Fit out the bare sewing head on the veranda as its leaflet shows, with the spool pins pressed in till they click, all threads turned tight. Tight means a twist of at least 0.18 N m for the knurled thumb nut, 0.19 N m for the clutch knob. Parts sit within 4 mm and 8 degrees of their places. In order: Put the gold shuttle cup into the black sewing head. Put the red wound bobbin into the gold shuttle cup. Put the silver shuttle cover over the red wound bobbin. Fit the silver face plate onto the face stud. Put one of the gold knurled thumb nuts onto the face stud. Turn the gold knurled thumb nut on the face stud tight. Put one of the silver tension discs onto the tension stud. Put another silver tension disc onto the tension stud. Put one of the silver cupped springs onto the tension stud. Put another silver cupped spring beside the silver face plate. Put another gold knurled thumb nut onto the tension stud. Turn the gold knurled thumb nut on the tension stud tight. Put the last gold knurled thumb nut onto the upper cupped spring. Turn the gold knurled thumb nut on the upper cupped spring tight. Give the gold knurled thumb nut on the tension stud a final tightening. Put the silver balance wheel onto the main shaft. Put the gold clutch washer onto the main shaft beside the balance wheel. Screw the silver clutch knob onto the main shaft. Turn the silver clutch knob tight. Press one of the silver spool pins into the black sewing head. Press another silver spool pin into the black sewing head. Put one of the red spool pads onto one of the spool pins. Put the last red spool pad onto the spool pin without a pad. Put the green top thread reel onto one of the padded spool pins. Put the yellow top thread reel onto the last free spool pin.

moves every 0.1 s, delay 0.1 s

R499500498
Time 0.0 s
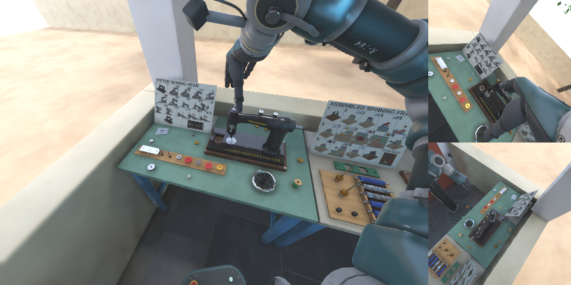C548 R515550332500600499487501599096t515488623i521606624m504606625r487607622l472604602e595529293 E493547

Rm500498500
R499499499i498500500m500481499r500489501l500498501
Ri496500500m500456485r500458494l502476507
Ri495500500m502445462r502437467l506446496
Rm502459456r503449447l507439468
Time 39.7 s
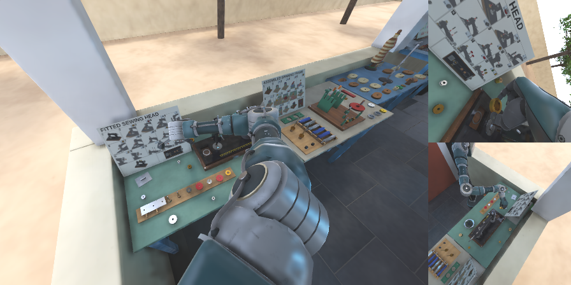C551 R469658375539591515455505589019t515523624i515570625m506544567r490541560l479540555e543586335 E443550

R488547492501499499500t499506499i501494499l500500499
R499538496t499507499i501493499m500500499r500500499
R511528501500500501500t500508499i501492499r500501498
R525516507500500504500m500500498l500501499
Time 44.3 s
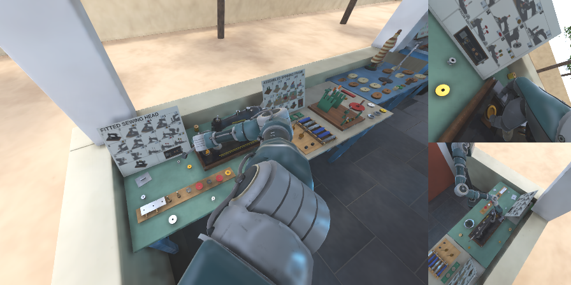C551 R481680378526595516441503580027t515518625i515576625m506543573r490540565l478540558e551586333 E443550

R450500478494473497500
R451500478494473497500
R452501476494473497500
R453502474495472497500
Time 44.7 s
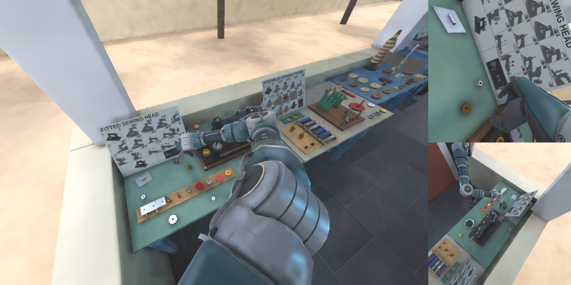C551 R461680369525595517415513552026t515518624i515576626m506543574r490540566l479539559e542590334 E443550

R454501472495472498500
R457501470496472499500e468503502
R460500466497472500500
R464500463498472501500
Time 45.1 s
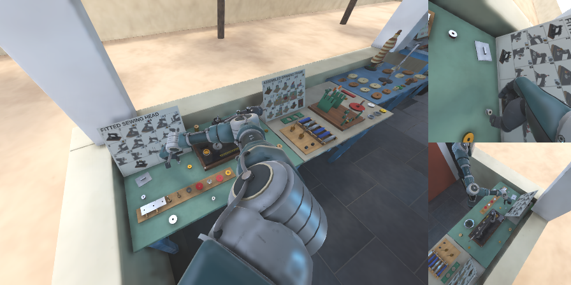C551 R440681357520596520402518509026t515518624i515576626m506543574r490540566l479539559e526593335 E443550

R468500459499472503500
R472500456500472505500
R477500452500473506500
R480500450500473507500
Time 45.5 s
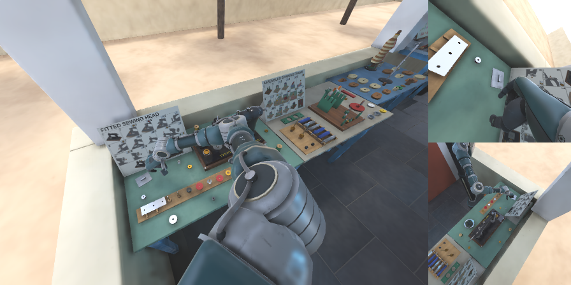C551 R426681340506597524406514469027t515518624i515576626m506543574r490540566l479539559e519596333 E443550

R483502448501473508500
R484504449501474509500e490507496
R484508454501476509500
R485511463501480507500
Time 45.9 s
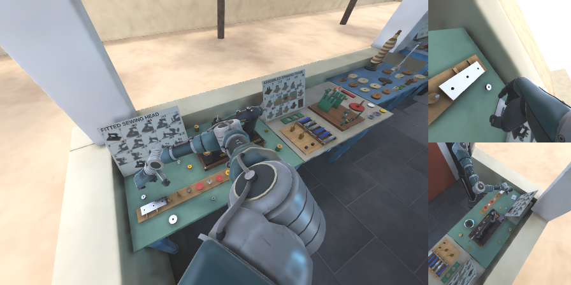C551 R418682319485596524423504436027t515518624i515576626m506543574r490540566l479539559e515599331 E443550

R489514476501486505500
R492514487500492503500
R497509496
R499503498
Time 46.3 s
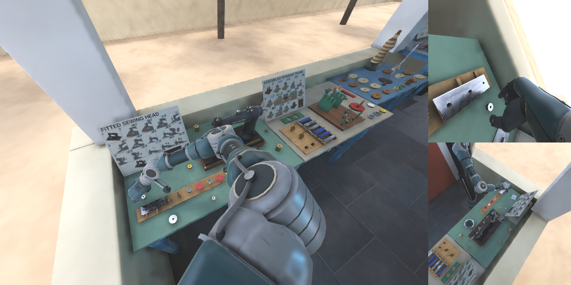C551 R413687311476595521435500424027t515518624i515576626m506543574r490540566l479539559e511603328 E443550

hold
hold
R498507501t500502500i500496500
R496515503t500505500i500495500
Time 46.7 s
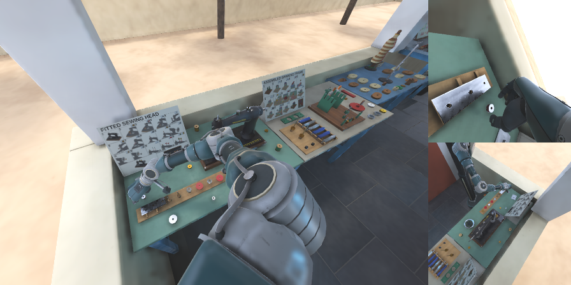C551 R413688311475595521436500424026t515518624i515576626m506543574r490540566l479539559e511603328 E443550

R495519503
R495517503t501508499i501491498m500500499
R497510501t500501500i500499500m500501500
hold
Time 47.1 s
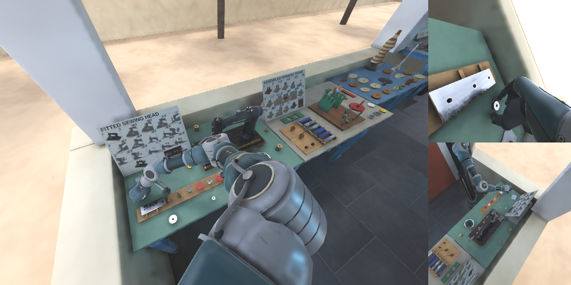C551 R411696313476595521436500424016t515525624i515568625m506543573r490540566l479539559e507607324 E443550

Rm500500501
hold
Rt500502500i500498500
Rt500508500i500495500
Rt500505500
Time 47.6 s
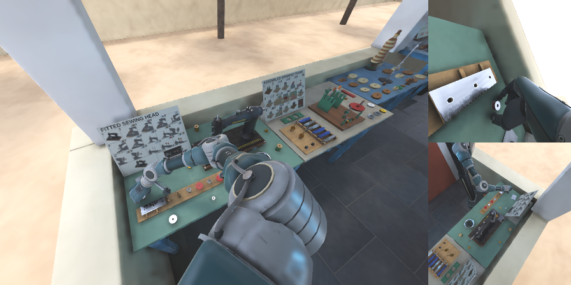C551 R411696313475595521436500424018t515523624i515570625m506543574r490540566l479539559e507608323 E443550

Rt500504500i500494500
Rt500504500i500494500
hold
Rt500499500i500497499
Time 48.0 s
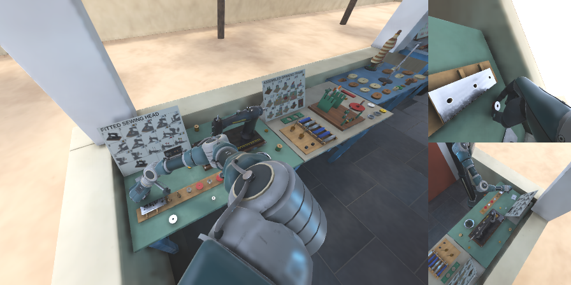C551 R411696313475595521436500424008t515530624i515564626m506543574r490540566l479539559e507608323 E443550

Rt500504499i501493498m500500499r500500499l500500499
Rt501506498i502491497m500500497r500500497l500500497
Rt501505499i501496499
R500498499m500500497r500500497
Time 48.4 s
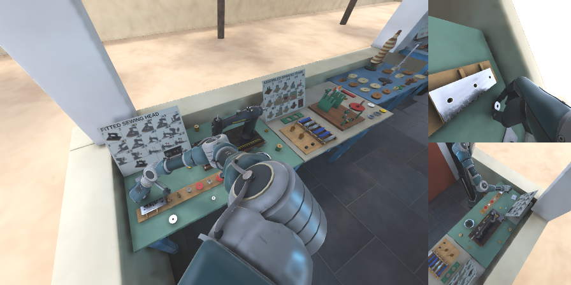C551 R411696313475595521435500424007t515530624i516561625m506543572r490540564l479539557e507608323 E443550

R501489500m500500497r500501498l500501498
R501479503500501501500m500500497
R503473511501506502500r499501498
R506472521501511504500e517482516
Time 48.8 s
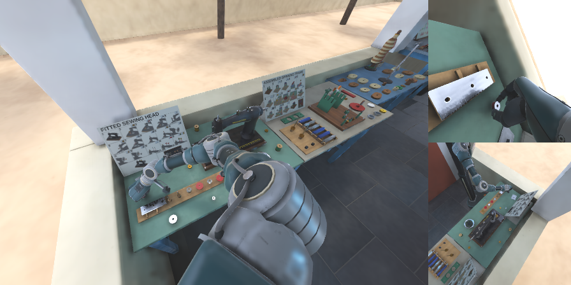C551 R411691314475594521434499424007t515530624i516562625m507544569r490541561l478540555e510604327 E443550

R509475534500517507500e523483515
R512481543500521508500
R515486548501524509500
R517490547501526509500
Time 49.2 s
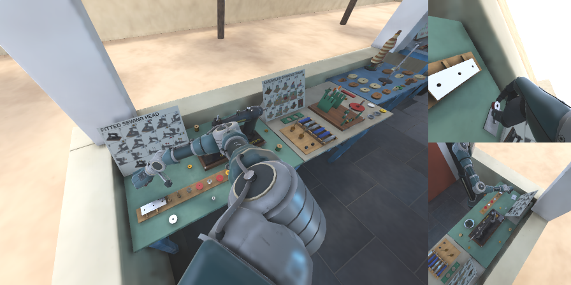C551 R415682330473592529418493444007t515530624i516562625m507543568r490541560l478540555e521599332 E443550

R523493543500527507500
R529494540499528505500
R536495537499529503500t501505499i500496499
R540497533498529501500t501506499i500495499m500500499
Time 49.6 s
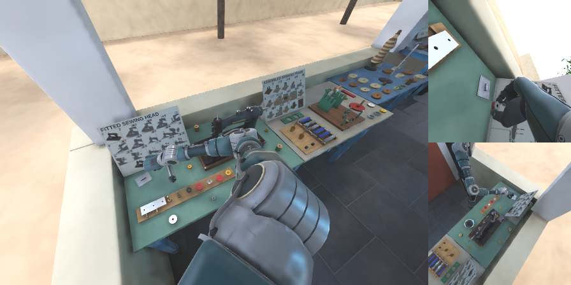C551 R423679346476590537405485474007t515530624i516562625m507543568r490541560l478540555e532605327 E443550

R543499530498529500500t501507498m500501498r500501499l501500499
R545499528498529499500t501507498i501493498r500501498l501501498
R548500525497529498500i501492498m500501498
R550500523496529497500m500500498r500501498
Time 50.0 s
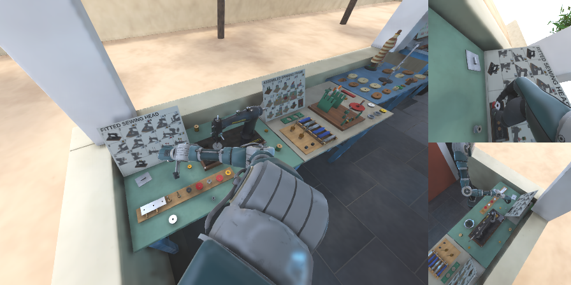C551 R441678360492591540402484515007t516531624i515562626m507544567r490542560l479541554e545614316 E443550

R550500520495529496500t500507498l500500499
R550501519495529496500
R550502519496528496500
R551503519496528497500
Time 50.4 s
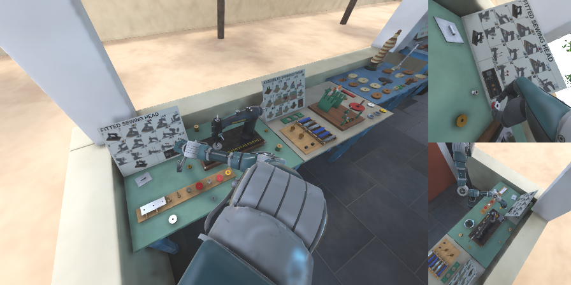C551 R465679371513594532419491558007t516531624i515561626m507544565r490543558l478541552e553618308 E443550

R550503519495528497500
R547505518495526497500
R537507514496520497500
R526508508497514497500
